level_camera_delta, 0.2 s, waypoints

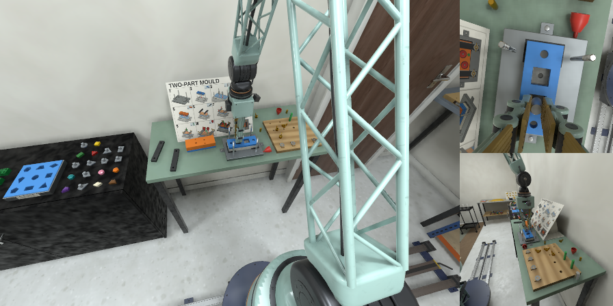R 42 641 646, 0 100 0, 20 0 -98, 17. Camera 726, 0 76 64, 100 0 0

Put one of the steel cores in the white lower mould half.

R500504500500501500494
